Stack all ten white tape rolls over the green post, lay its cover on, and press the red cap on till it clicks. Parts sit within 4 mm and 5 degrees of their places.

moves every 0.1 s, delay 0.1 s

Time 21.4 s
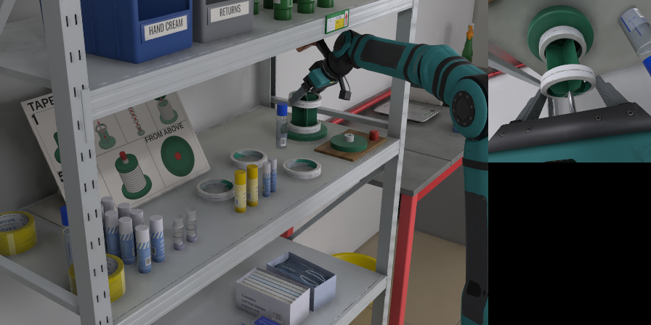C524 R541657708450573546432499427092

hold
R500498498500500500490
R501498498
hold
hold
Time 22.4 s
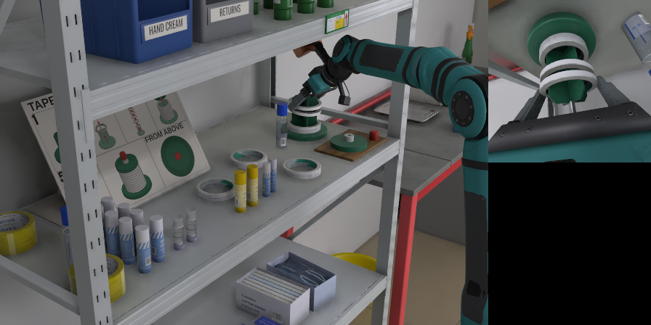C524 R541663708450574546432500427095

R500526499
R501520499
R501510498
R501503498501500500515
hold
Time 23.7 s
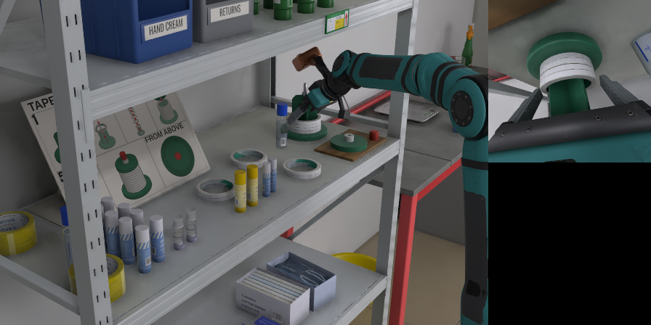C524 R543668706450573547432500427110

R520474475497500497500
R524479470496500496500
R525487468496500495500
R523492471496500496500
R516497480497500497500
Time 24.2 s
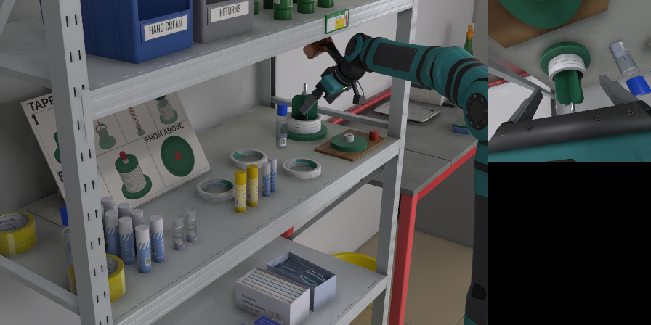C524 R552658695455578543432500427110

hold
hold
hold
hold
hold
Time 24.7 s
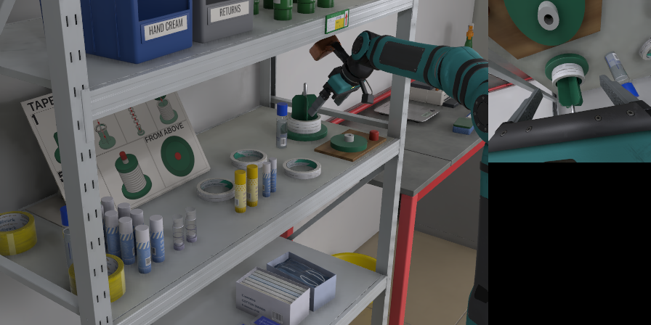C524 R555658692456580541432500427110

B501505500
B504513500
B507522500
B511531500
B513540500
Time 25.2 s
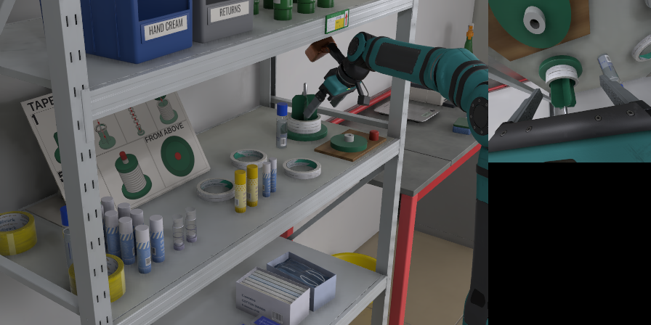C524 R549658685456580541432500427110

B516548500
B517554500
B519560499
B521564499
B522567500
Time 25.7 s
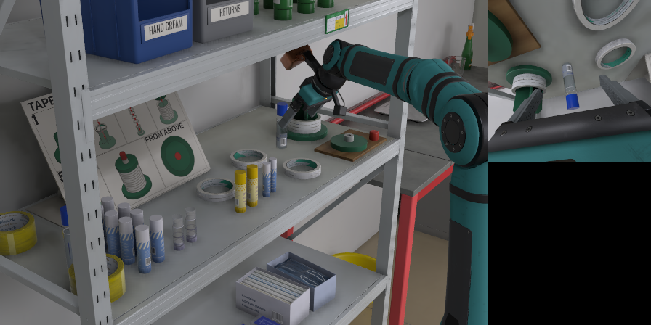C524 R529658664456580541431500427110

B522569500
B522570500
B522569500
B522567500
B521563500
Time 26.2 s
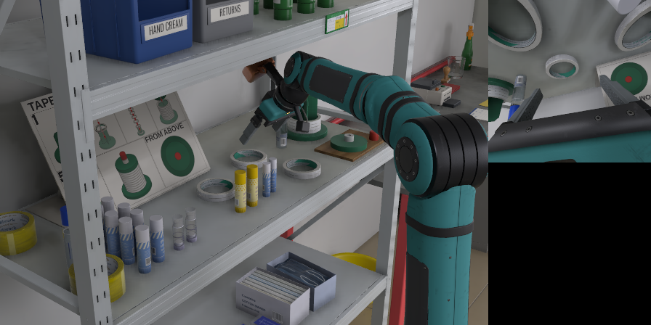C524 R504658636456580541431500427110

B519558500
B517552500
B514545500
B512538500
B509529500
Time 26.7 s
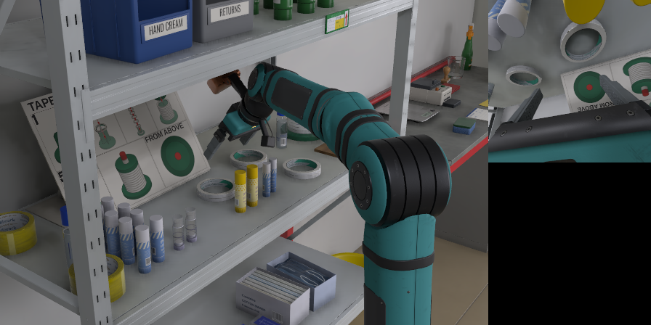C524 R486658616456580541431500427110

B507520500
B503510500
hold
hold
hold
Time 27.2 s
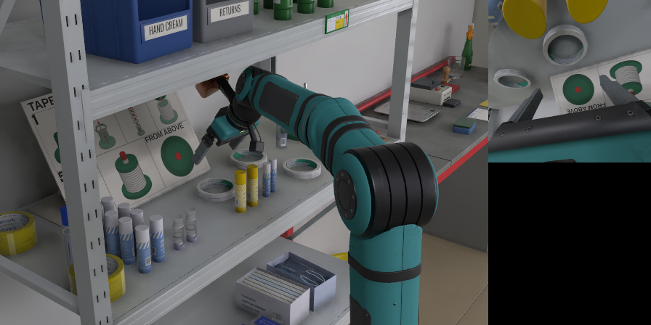C524 R483658612456580541431500427110

hold
hold
hold
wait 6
R500500499500507500500
R499501499500514500500
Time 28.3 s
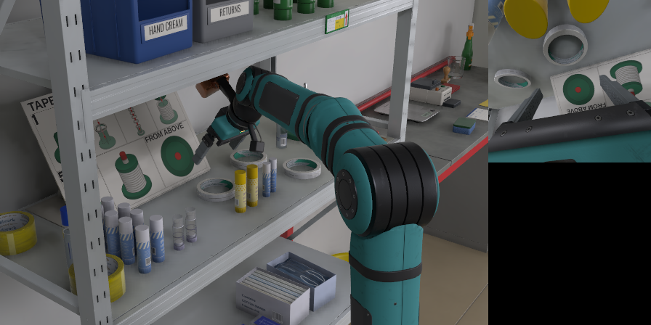C524 R482658612456580541431500427110

R497503499500524500500
R497505499501530500500
R497506498501534500500
R497506498501535500500
R498506497500535500500
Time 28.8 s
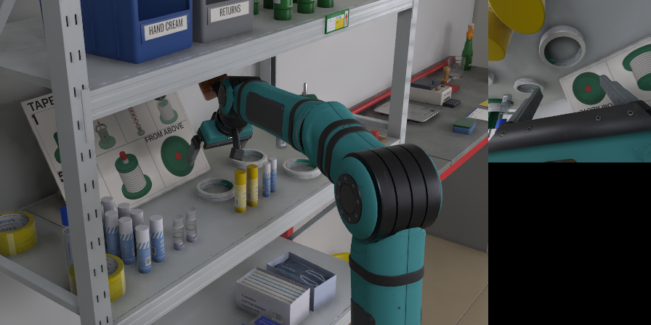C524 R481661612476580555408500460110

R498507497500535500500
R499507496501536500500
R500507495501536500500
R500507493501536499500
R501507491500535499500
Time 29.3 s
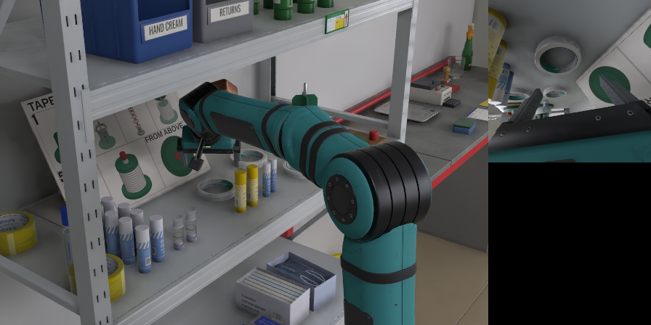C524 R480664611508579560401499514110

R502507490501533499500
R503507490501530500500
R504506491500524500500
R503504492500518500500
R502502494500511499500
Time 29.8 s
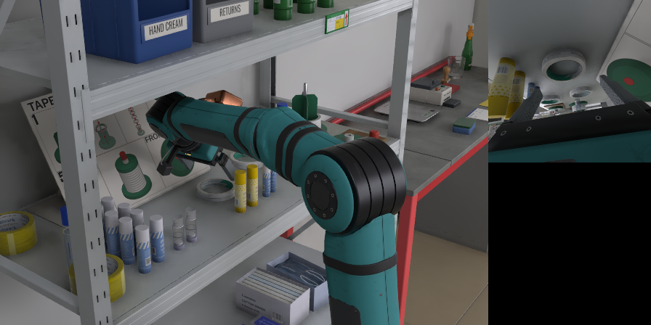C524 R481668607534579551417499556110

hold
hold
R501498499
hold
hold
hold
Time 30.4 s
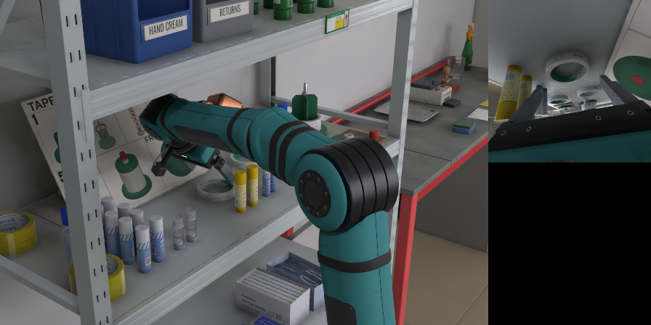C524 R481669607538579549421500562110

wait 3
R503508502
R505517505
R507523508
R507522508
R507518507
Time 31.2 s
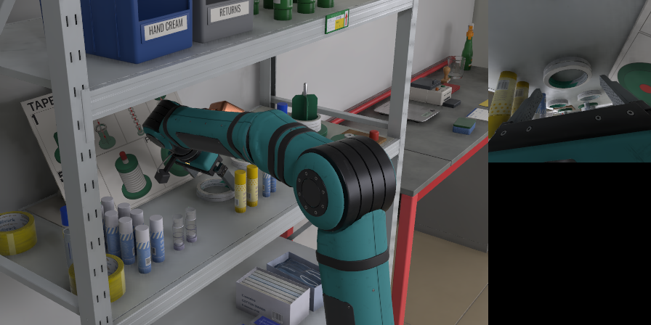C524 R483676609538578549421500562110

R506516505
R504509503
hold
hold
R500498499500500501475
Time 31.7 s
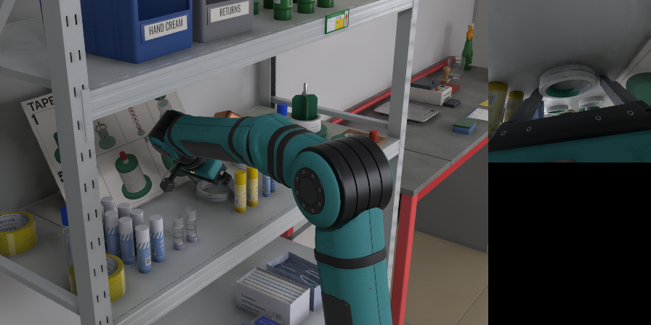C524 R485680611538579549421500562110

hold
hold
hold
hold
hold
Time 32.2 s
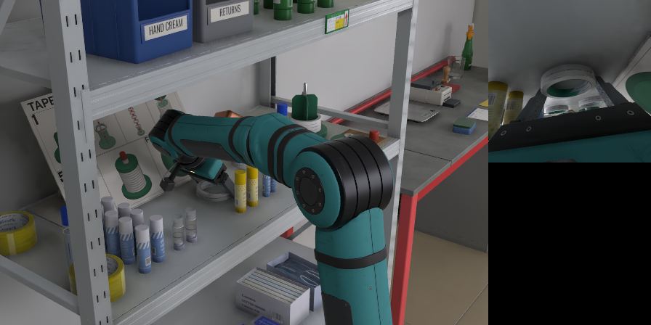C524 R485680611538579549421499562090

hold
R502485499500499500494
R503472501
R508462507500497500500
R515462514500494499500
R526465527501489499500
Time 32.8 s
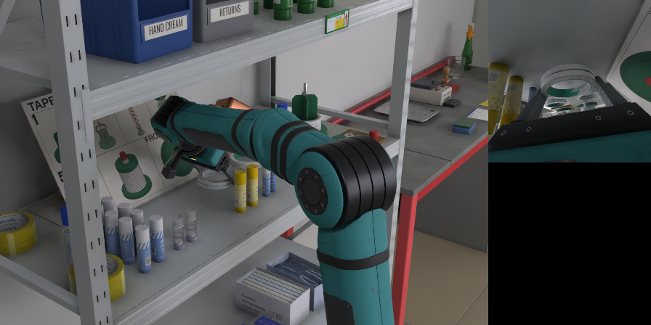C524 R487670614536579549419500559090

R536468536502484499500
R546472545503481499500
R551474549504479499500
R554476552505479499500
R555477552506479498500
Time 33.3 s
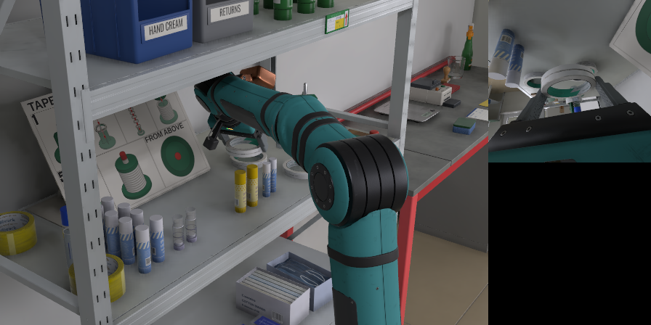C524 R506658634522577560406500534090

R555478552507480498500
R555478552508480498500
R555478553509481499500
R555477554510481500500
R552479556510482500500
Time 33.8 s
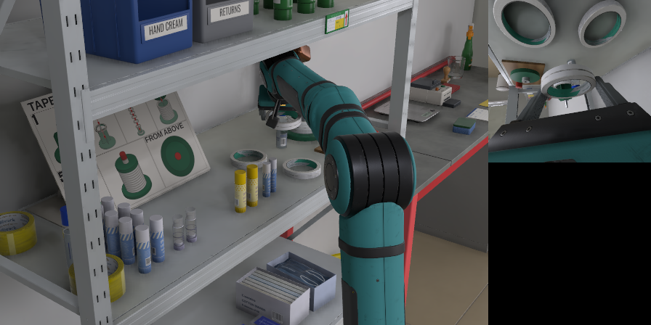C524 R530649658503570572400500504090

R548480558510483501500
R540483560509485501500
R531486560507487501500
R517489559505491500500
R506493557502494500500
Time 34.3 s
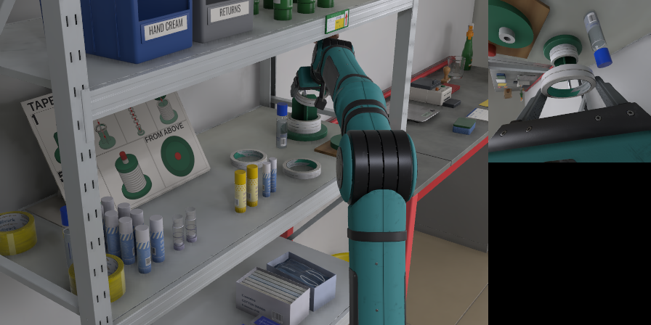C524 R546642685485561578402500481090

R496499554498497499500
R493505549493499499500
R492512540488500498500
R494517529485501497500
R497518516485500497500
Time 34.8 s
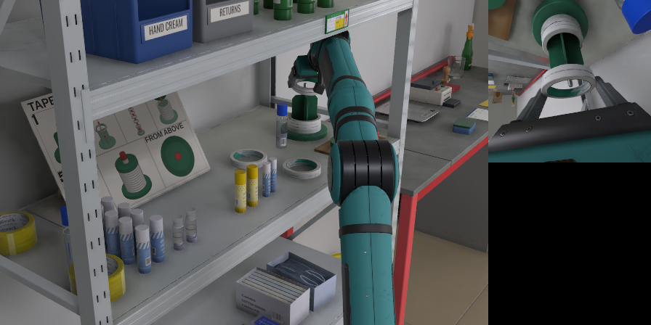C524 R544646706485571569402500479090

R498515507487500497500
R500508501
hold
R501499498499500500500
hold
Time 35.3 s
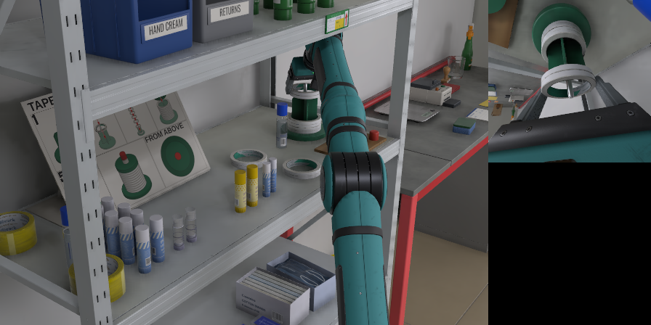C524 R543650708487579560402500479090

hold
hold
hold
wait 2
R499502499
R498505500501500500500
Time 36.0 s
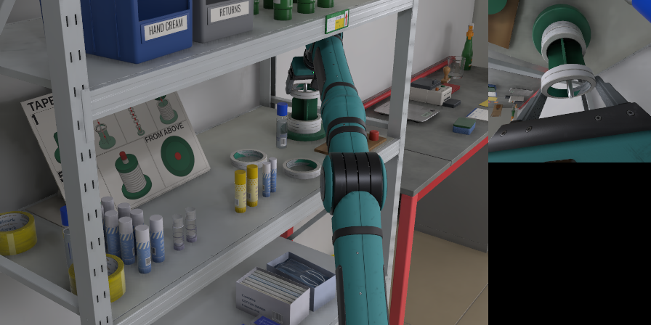C524 R543651708487579560402500479090

R498507500
R500506499
R501504499
R501504499
R500504498
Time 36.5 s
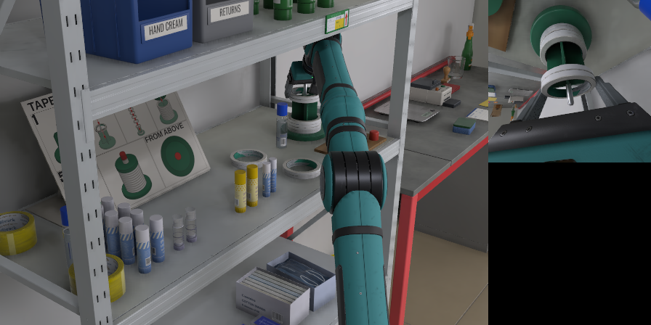C524 R542654709487578561402500479090

R500506498
R501507499
R500507499
R501504499
R500502498
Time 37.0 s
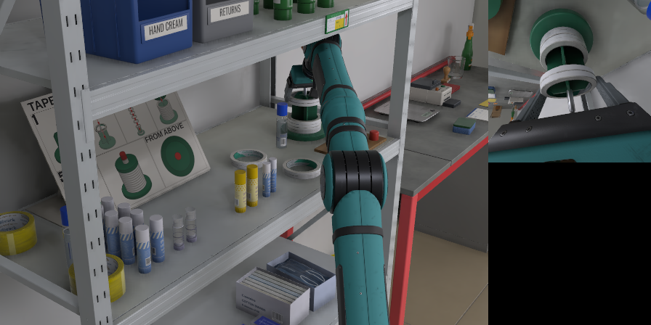C524 R542657708487579560402500479093

R500502498
R500502498
hold
hold
R501499499
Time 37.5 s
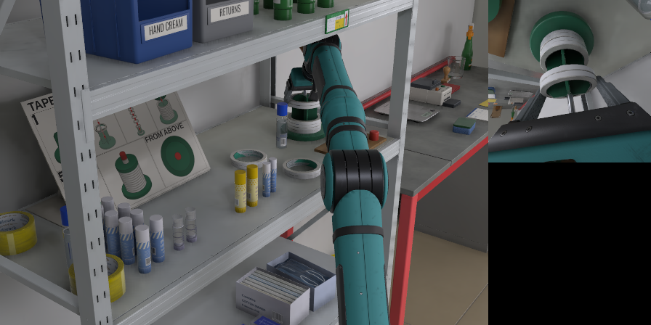C524 R542658708487579560402500479094

hold
hold
hold
R500509498
R500520498
R500526498
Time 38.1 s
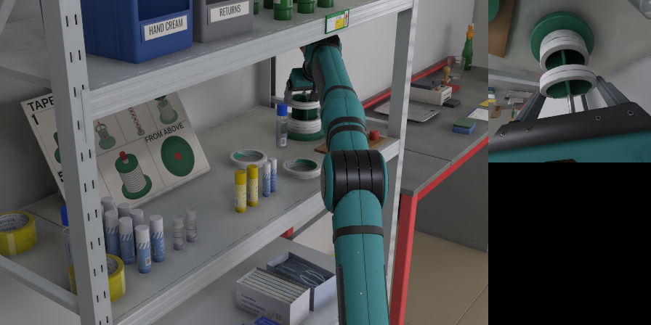C524 R542660708487579560402500479094

R501522498
R501512498
R501504498500500500516
hold
hold
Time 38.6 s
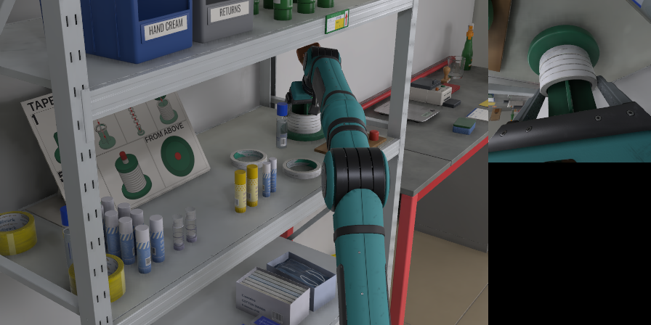C524 R543668708487579561402500479110

hold
hold
hold
R501486494500501500500
R500474489500502500500
R497463482500505500500
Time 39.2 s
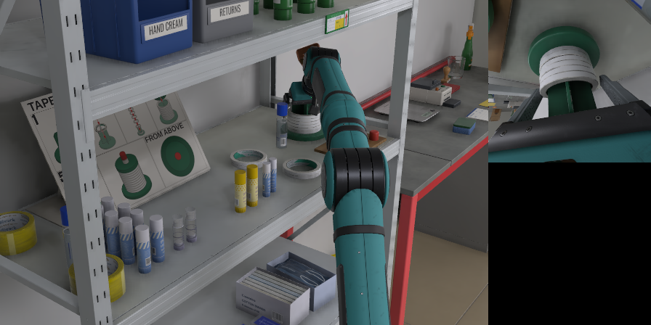C524 R543666708488579560402500480110

R491464478499508500500
R482472474499511500500
R474479469499511500500
R466491460500510500500
R464499451500507500500
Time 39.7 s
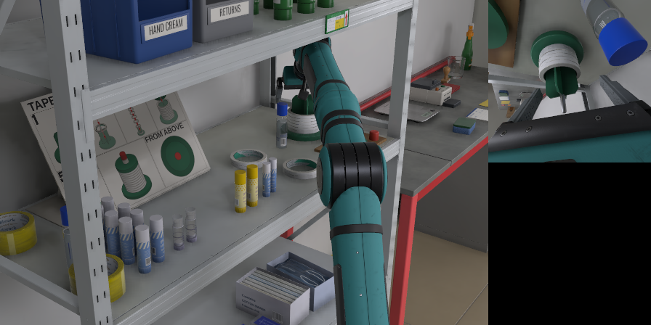C524 R536654697496580560400500493110

R462510442
R462516437
R459522435500498500500
R458523436500496500500
R459522441500494500500
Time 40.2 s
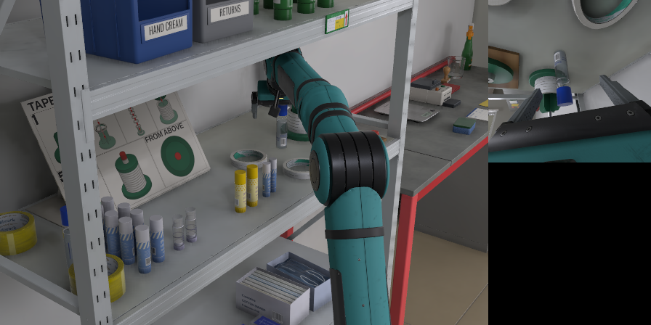C524 R518660671498579561400500497110

R462520448500494500500
R469516459500494500500
R477512469
R487506482500497501500
hold
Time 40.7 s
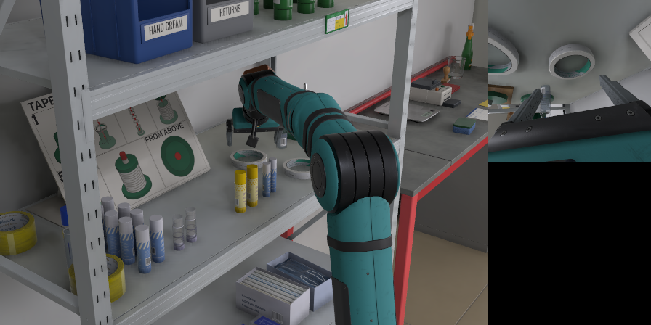C524 R504668652494579561401501489110

R499499497
hold
hold
hold
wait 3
R500507504
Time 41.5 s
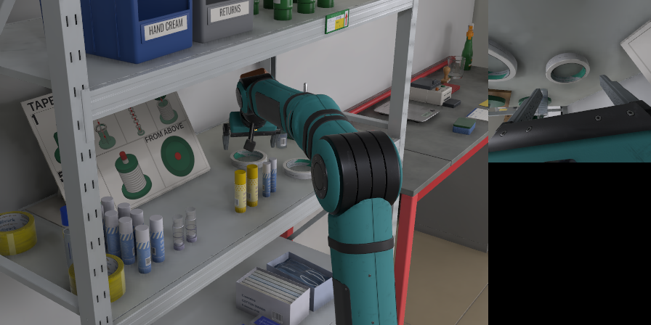C524 R503669651492579561401500488110

R499515509
R499523512
R499522512
R499519509
R499514508
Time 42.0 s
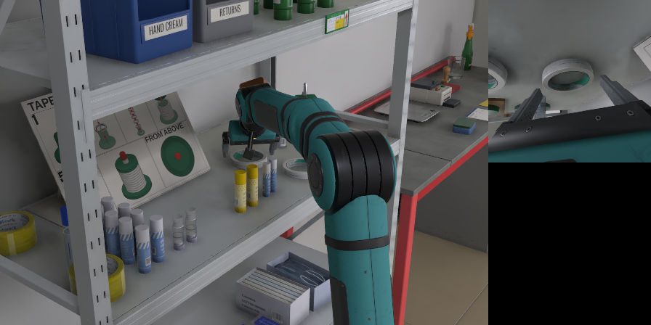C524 R502678656492579561401500488110

R500508504
hold
R501500499
hold
R500499499500500500475
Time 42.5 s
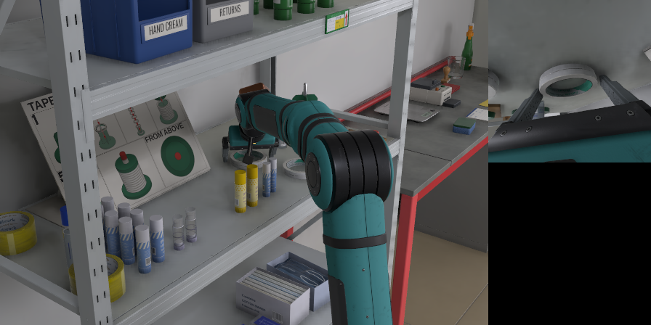C524 R502680657492579561401500488110

hold
hold
hold
hold
hold
R501484499500500500494
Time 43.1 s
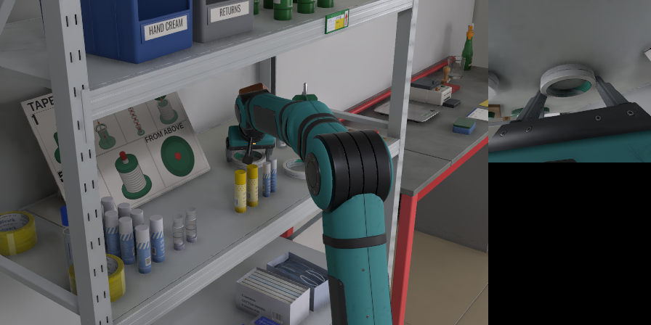C524 R502680657492579561401500488090

R504468499501500500500
R512451501504501500500
R522443503507503501500
R534439507511504501500
R543439510513505501500
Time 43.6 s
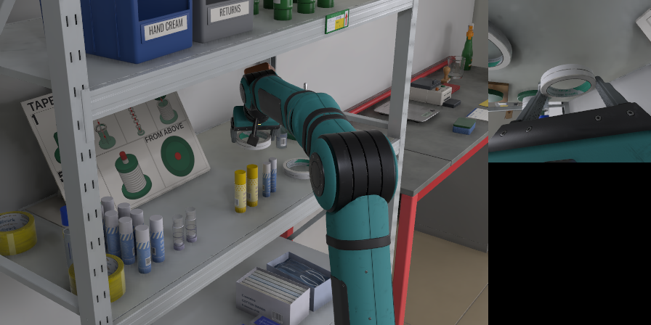C524 R509661659493574566400500490090

R547447515514505501500
R547457521514506501500
R548468531512506500500
R548476539510506499500
R547485548506506499500
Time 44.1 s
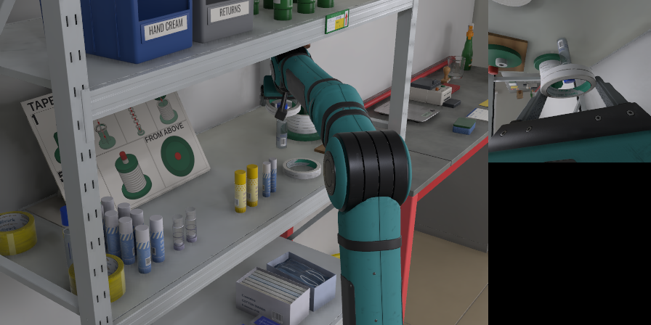C524 R530643670499561579400500499090

R541490554503506500500
R531494557500505500500
R521497558498504500500
R512502555495502500500
R506506550492501500500
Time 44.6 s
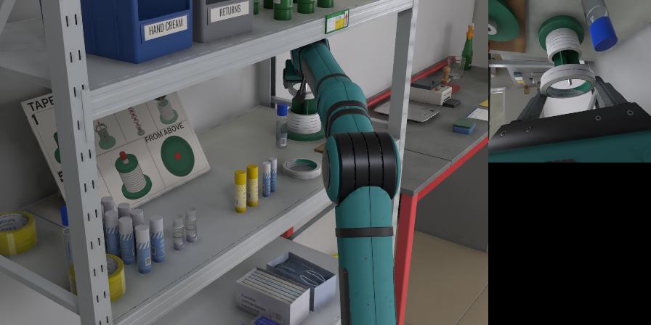C524 R542642696504562579400500505090

R503512539488500501500
R502517528485500501500
R502518515485500501500
R501515507487500501500
R501508501492500501500
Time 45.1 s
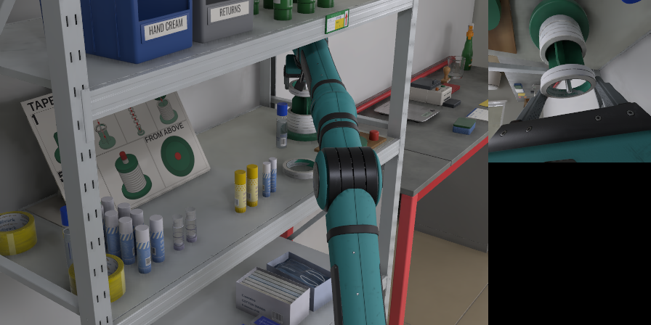C524 R543649708504577564400500505090

hold
hold
hold
hold
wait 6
R500502499
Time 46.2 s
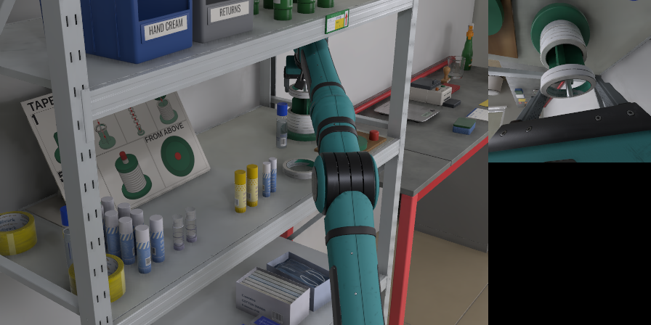C524 R543650708503579562400500506090

R500506499
R501508499
R501506499
R501505499
R500505499
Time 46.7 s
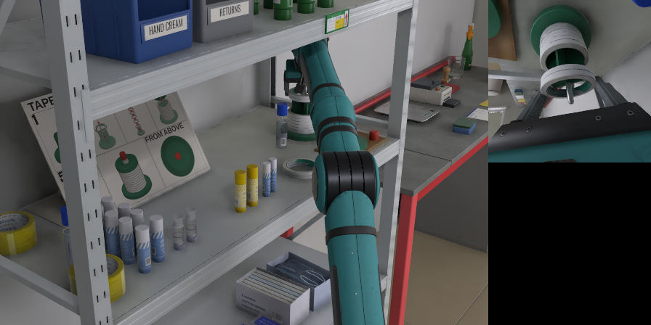C524 R543654709503579562400500506090

R500504499
R500505500
R500504499
R501503499
R501503499
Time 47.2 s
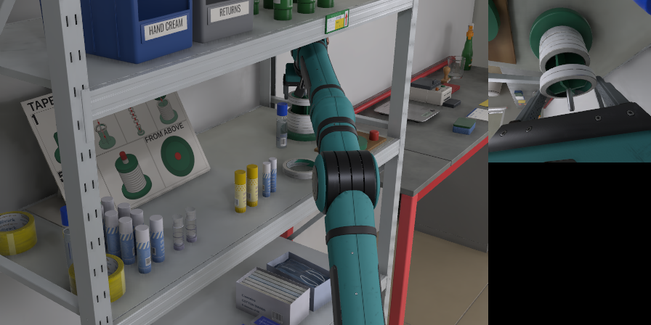C524 R543656709503579562400500506093

R501503499
R500503499
R500503499
hold
hold
